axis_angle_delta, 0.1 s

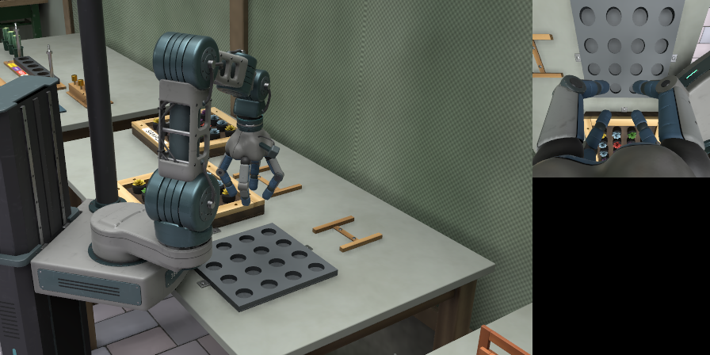R 268 238 167, 0 1 -100, -100 -6 0, 60, tips 0 -40 157, 39 0 157, 0 39 158, -39 0 157. Base. Camera 670 -1202 894, -22 88 -42, 97 25 1

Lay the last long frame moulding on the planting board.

position: 2.4 -4.8 0.3; rotation: -0.97 -0.21 -0.13 0.4; gripper: 6.0; thumb: 0.0 0.1 0.0; index: 0.0 0.0 0.0; middle: 0.0 -0.1 0.0; ring: 0.1 0.0 0.0
base: 0.0 0.0 0.0
